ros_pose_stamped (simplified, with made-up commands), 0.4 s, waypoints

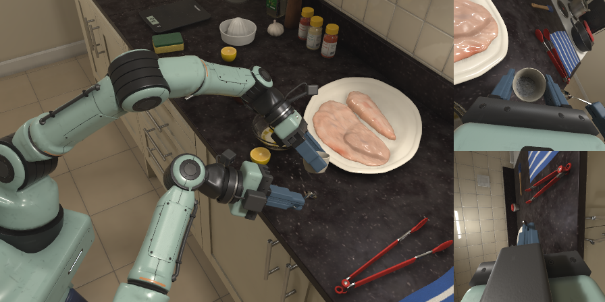R 533 226 1040, 89 28 -37, -24 -42 -88, 1. L 565 394 994, 77 -30 -57, 0 -88 47, 59. Camera 551 -339 1722, -19 68 -70, 96 26 0
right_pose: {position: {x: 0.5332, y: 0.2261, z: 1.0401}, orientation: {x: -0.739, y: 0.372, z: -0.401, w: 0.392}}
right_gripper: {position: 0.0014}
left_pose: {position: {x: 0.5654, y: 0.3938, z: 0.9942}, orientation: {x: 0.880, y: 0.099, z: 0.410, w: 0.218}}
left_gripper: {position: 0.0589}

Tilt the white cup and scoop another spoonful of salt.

right_pose: {position: {x: 0.5335, y: 0.2260, z: 1.0399}, orientation: {x: -0.739, y: 0.372, z: -0.401, w: 0.392}}
right_gripper: {position: 0.0001}
left_pose: {position: {x: 0.5661, y: 0.3876, z: 0.9588}, orientation: {x: 0.918, y: 0.000, z: 0.391, w: 0.071}}
left_gripper: {position: 0.0482}
